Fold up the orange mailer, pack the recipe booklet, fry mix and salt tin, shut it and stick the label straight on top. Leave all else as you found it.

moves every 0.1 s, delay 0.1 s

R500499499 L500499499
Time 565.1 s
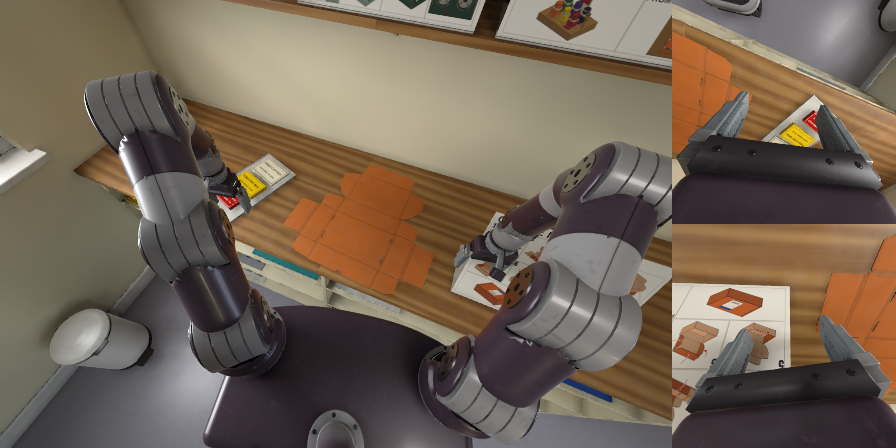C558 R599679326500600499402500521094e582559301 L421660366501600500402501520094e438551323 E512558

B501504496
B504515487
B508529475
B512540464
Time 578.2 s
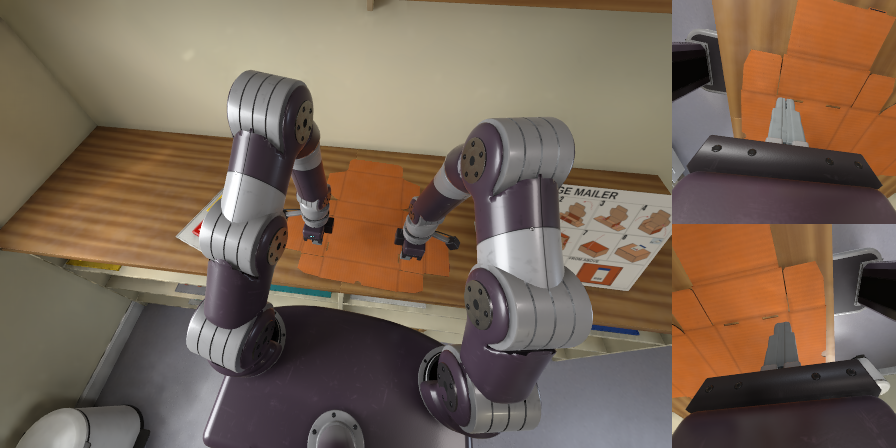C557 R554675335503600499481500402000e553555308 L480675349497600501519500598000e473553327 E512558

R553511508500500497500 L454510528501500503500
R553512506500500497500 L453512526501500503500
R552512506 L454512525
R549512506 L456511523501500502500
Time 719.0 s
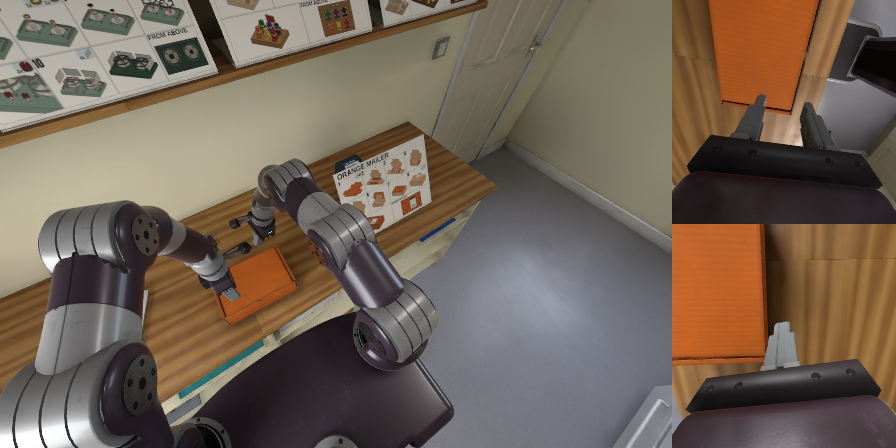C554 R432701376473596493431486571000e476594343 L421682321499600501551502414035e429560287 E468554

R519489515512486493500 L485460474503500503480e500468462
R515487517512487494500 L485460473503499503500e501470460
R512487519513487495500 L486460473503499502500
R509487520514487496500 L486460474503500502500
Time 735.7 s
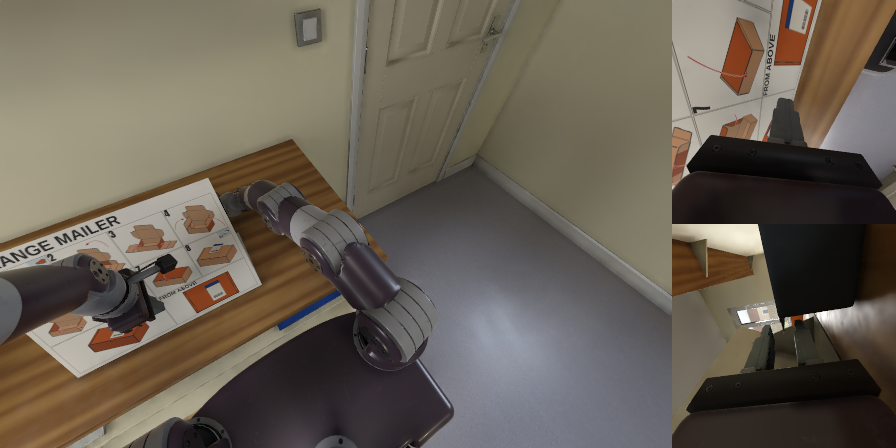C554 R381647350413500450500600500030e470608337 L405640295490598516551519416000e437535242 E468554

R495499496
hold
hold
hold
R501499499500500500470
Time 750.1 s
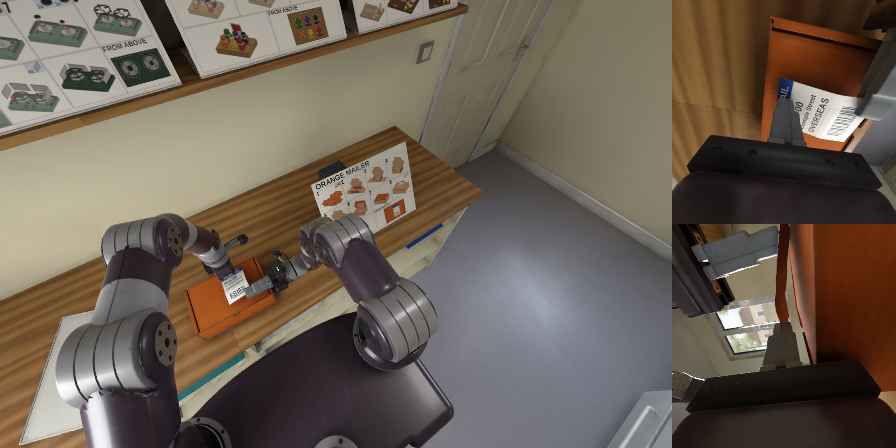C554 R427702327415501447500600500000e489638338 L411708345497600506551507414000e423592304 E468554

L500507498
R501498498500499500514 L500504499
R501497498
R501496499
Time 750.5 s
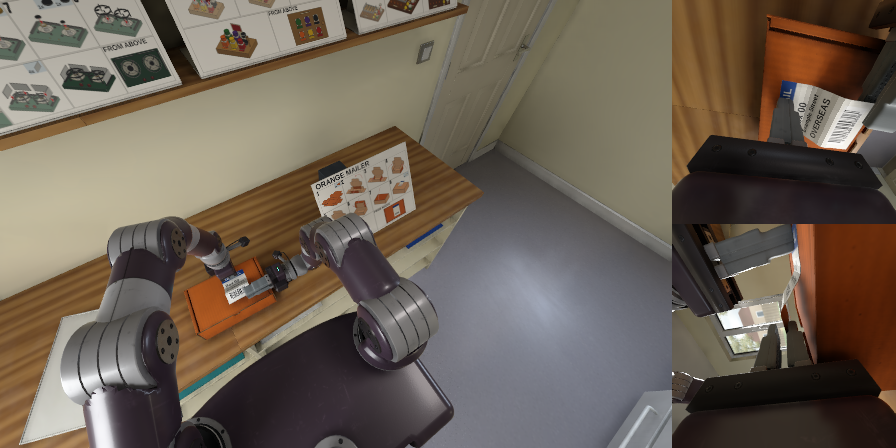C554 R427702328415501447501600501014e489637339 L411709345497600507551507414000e422593305 E468554

R503496501
R508497505
R514498509
R518498511
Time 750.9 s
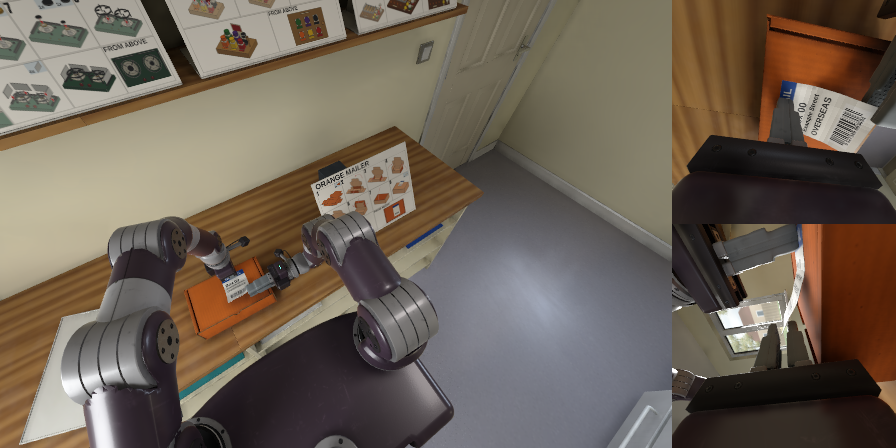C554 R431701330415501447501600501014e491636340 L411709345497600507551507414000e422593305 E468554

R512498507
hold
L500503499500500499500
hold
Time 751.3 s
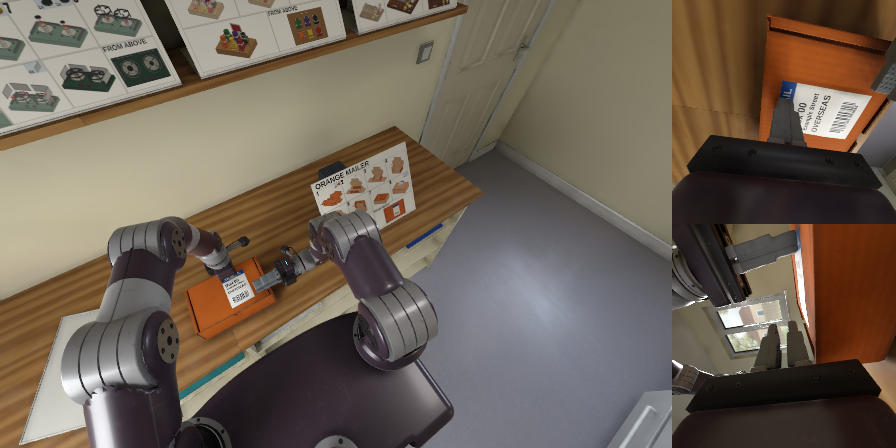C554 R434701332415501447501600501014e494636342 L411709345498600506551506414000e422593305 E468554

hold
R506494493 L503497497
R511488485 L506493493
R514484481 L512494483
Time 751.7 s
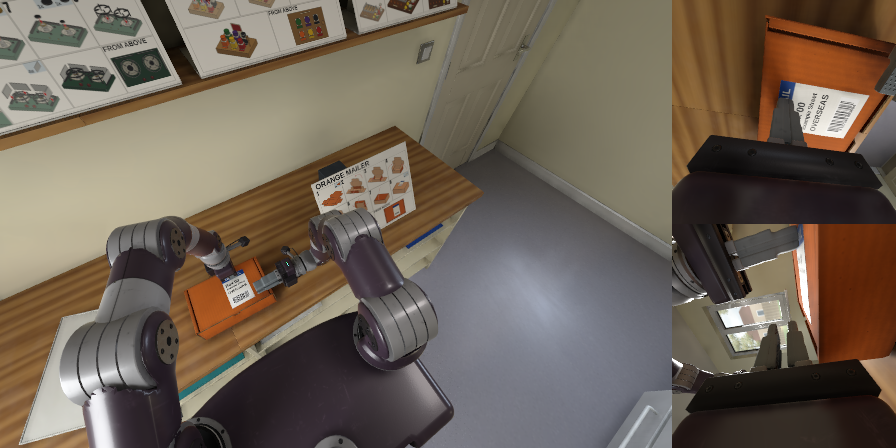C554 R437698328415501447501600500014e495632341 L412708343498600506551506414000e423591303 E468554

R516483479500500500540 L516498475
R516483479500500500540 L511504481
R516484480500499501538 L503508493
R515485481 L500507499
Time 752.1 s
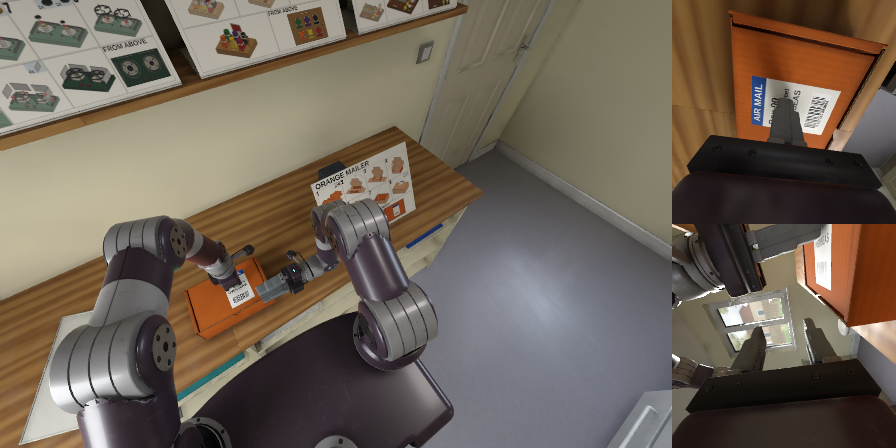C554 R443691320415501447500600501069e497623342 L416709337498600507551507414000e425589303 E468554

R515485482 L500503499
R516484481 L502498495
R515485482 L506493489
R509490488 L512493480
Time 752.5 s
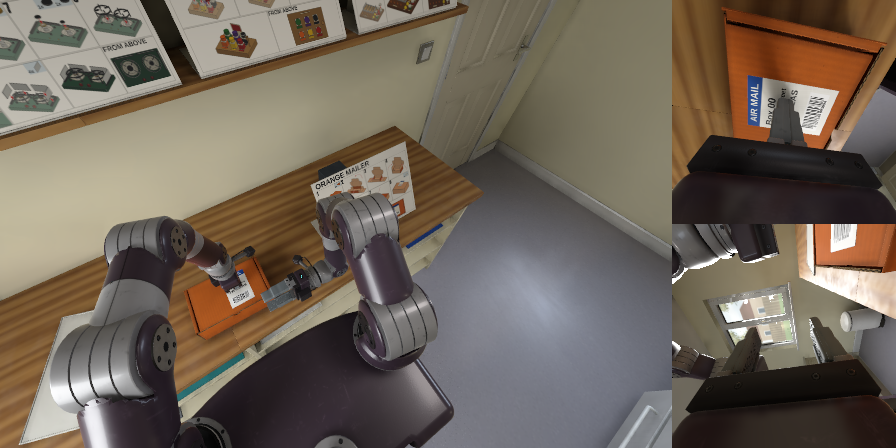C554 R450685312415500447500600500070e501616341 L418708335498600506551506414000e426587302 E468554

R503496494500500500500 L516498474
L511505482
L503509494
L500507499500500499500
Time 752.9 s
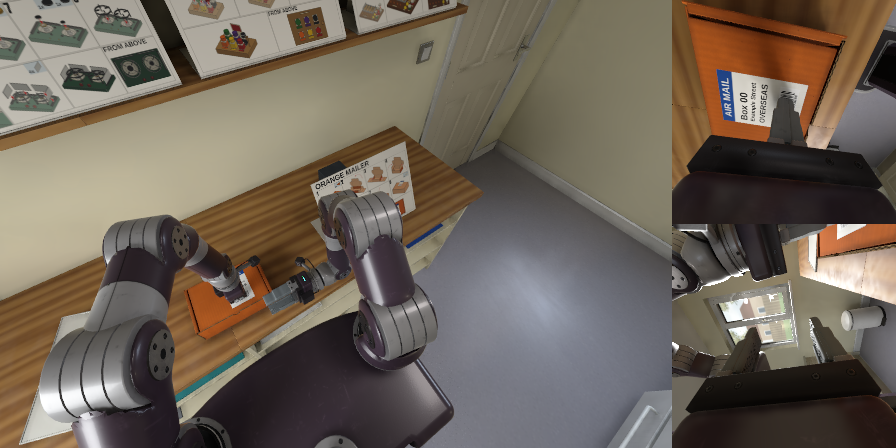C554 R451684311415500447500600500070e500615341 L422709328498600506551507414000e428586302 E468554

L500504500
hold
hold
hold
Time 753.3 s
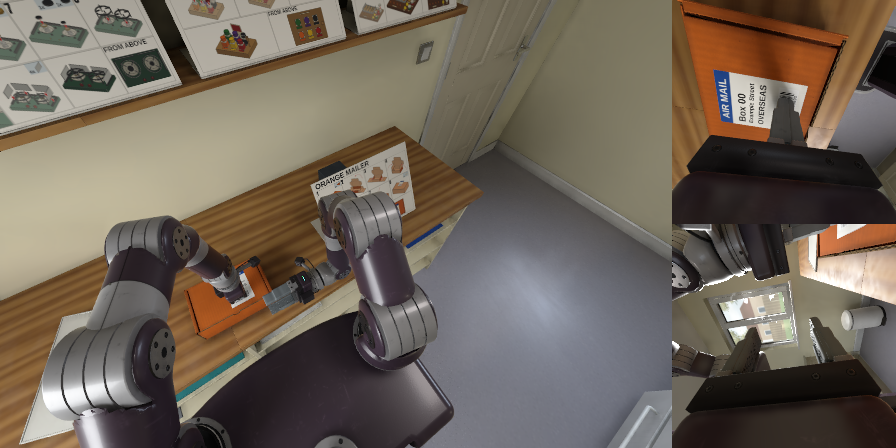C554 R450684312415500447500600500070e500616341 L422710328498600506552506415000e427587302 E468554

L500494499
L499482499500500500540
L494468496500500501540
L487461492500500501540
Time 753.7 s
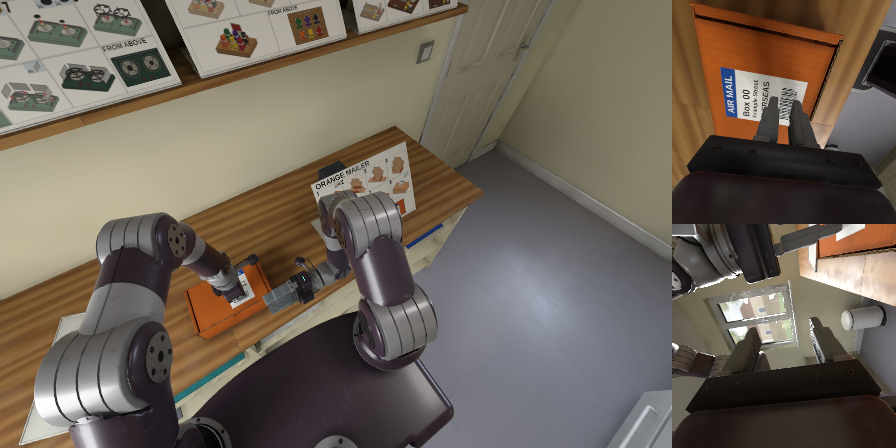C554 R451684311415500447500600500070e501615340 L421702327498600506551507414040e428579298 E468554

L476466486500500500530
L465474481
L460479479499500501500
L459480479
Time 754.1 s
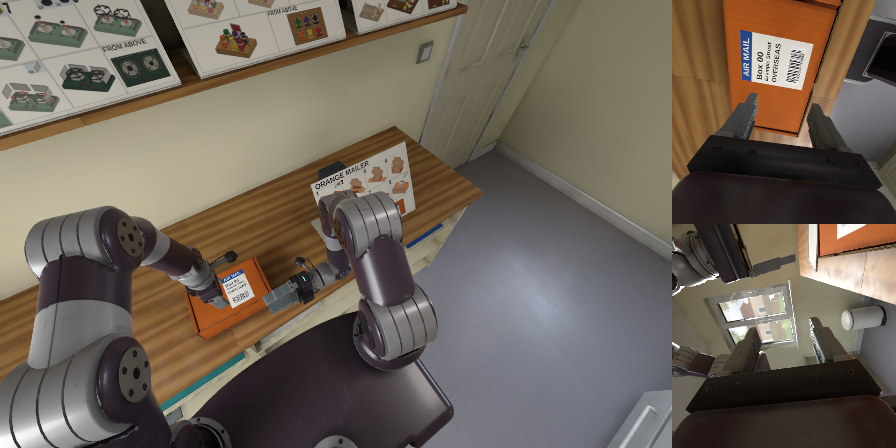C554 R451684311415500447500600500070e501615341 L407690321497600507551507414070e419569290 E468554

L460479479499500501500
L460479478
L460480477499500502500
L462481479
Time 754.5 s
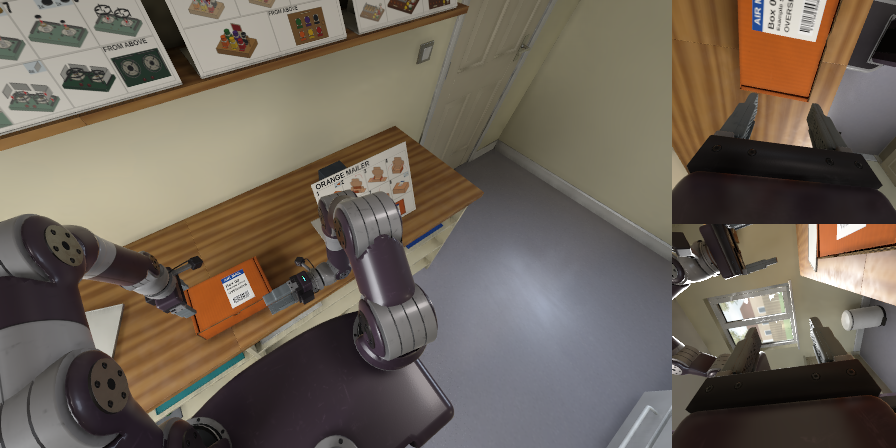C554 R451684311415500447500600500070e501615341 L390681312496600506551507414070e410562281 E468554

L477488487
L492495495
hold
hold
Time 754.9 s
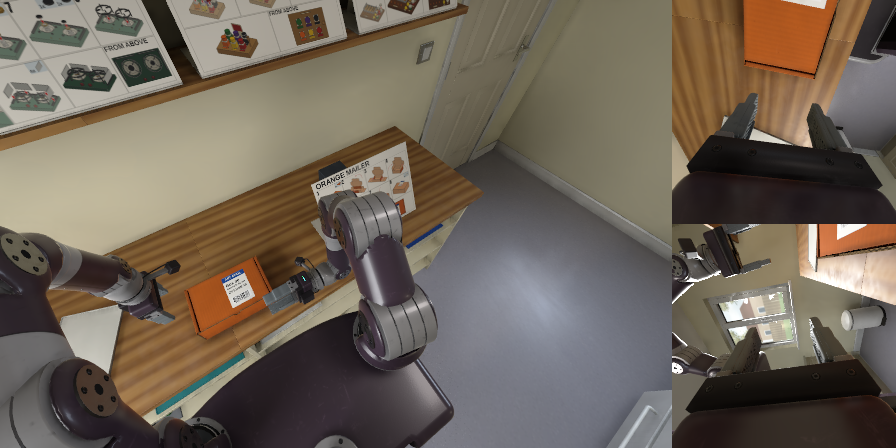C554 R451684311415500447500600500070e501615341 L384678309496600506551507414070e408560277 E468554

hold
R501499499
hold
hold
hold
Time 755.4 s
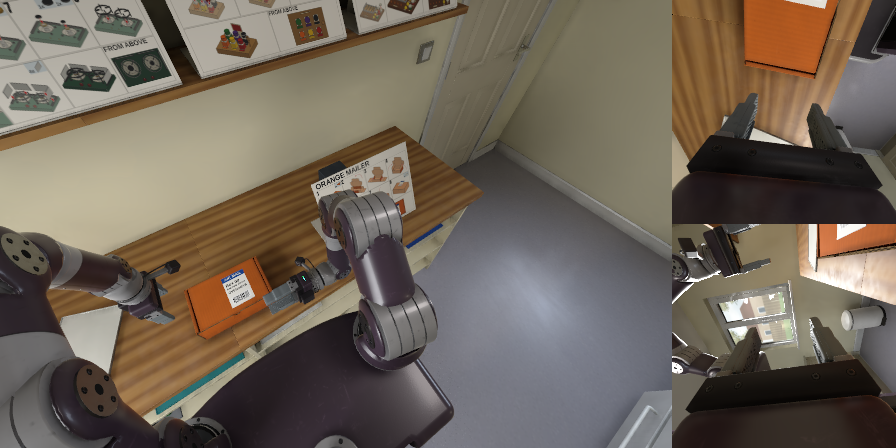C554 R451684311415500447500600500070e501615341 L384678309496600506551507414070e408560277 E468554

hold
hold
hold
hold
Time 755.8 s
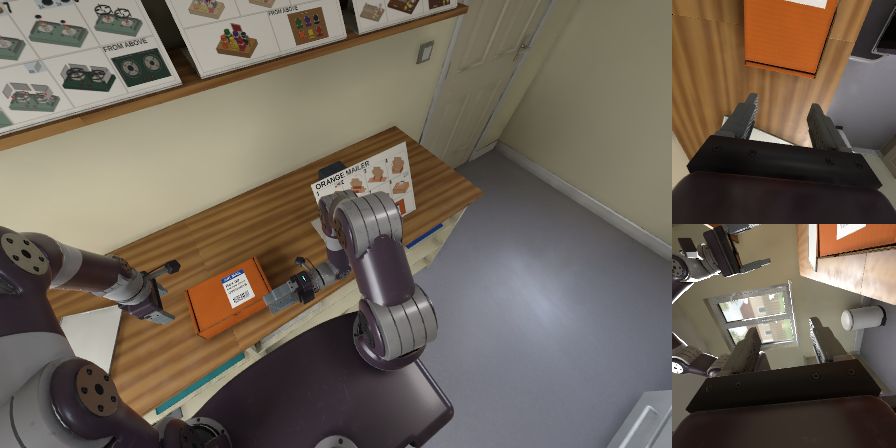C554 R451684311415500447500600500070e501615341 L384678309496600506551507414070e408560277 E468554

hold
hold
hold
hold
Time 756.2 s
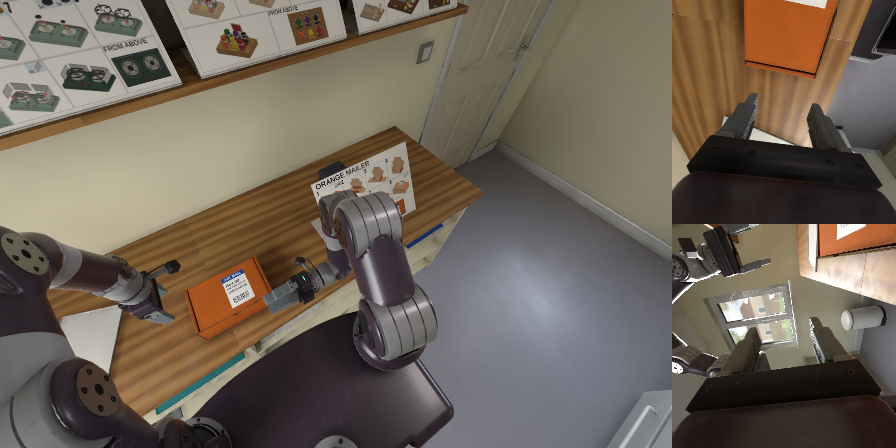C554 R451684311415500447500600500070e501615341 L384678309496600506551507414070e408560277 E468554

done
